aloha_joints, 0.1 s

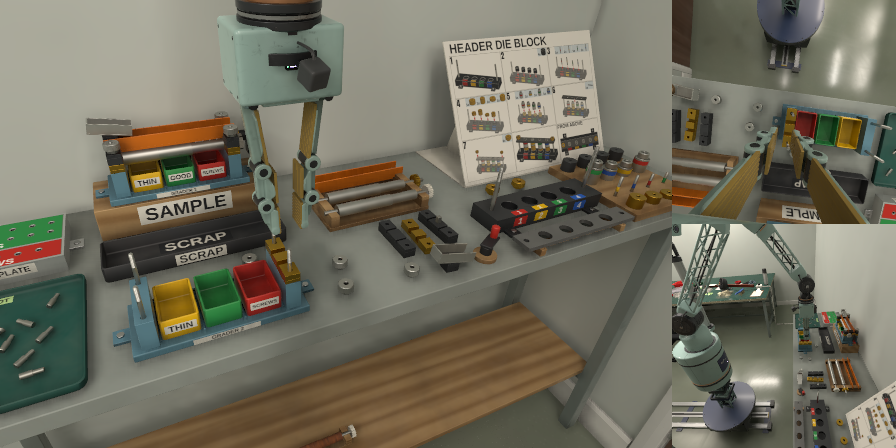R joints -4 34 111 0 35 4, 737 52 139, 0 0 -100, 0 100 0, 27. Torso joints 148. Base. Camera 235 219 472, 75 -36 -56, -42 -91 3
[-0.074, 0.598, 1.934, 0.000, 0.608, 0.075, 0.15, 0.148, 0.000, 0.000, 0.000]

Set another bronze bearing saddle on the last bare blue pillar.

[-0.019, 0.589, 1.919, -0.001, 0.633, 0.031, 0.15, 0.147, 0.000, 0.000, 0.000]
